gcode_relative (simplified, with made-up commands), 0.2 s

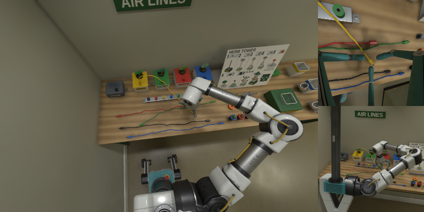R 572 -288 44, 9 -31 -95, -47 -85 23, 34, tips 0 -24 167, 20 12 167, -20 12 168. Base. Camera 315 -13 848, 36 -4 -93, -12 -99 0

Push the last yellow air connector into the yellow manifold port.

G91 G1 X-10.6 Y-7.4 Z-4.2 A3.6 B2.7 C-2.1 S11.5
M100 (thumb) 0.0 13.5 -5.8
M100 (index) -13.1 -8.5 -7.4
M100 (middle) 12.9 -7.9 -7.1
